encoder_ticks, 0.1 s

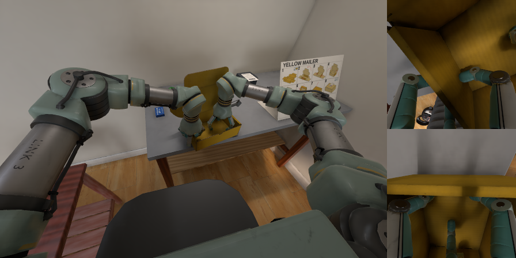R joints 81 44 -83 94 -135 109 32, 541 -259 20, 7 -2 -100, -95 30 -7, 77, tips 0 -46 147, 41 23 147, -40 23 147. L joints 100 -4 -111 84 -107 83 -16, 482 -92 20, 10 2 -99, 22 -98 1, 16, tips 0 24 130, 7 -10 124, -7 -10 125. Torso joints 268. Base. Camera 99 -18 503, 67 -15 -73, -22 -97 0
2971,2546,1105,3118,510,3290,2415,77,0,-46,147,41,23,147,-40,23,147,3189,2001,782,3002,832,2991,1871,16,0,24,130,7,-10,124,-7,-10,125,268,0,0,2048

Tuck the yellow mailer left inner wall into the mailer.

2953,2548,1108,3121,502,3270,2425,62,0,-46,147,34,21,147,-39,23,148,3182,1999,775,2988,831,2989,1861,0,0,6,121,-3,4,118,4,4,117,267,0,0,2048
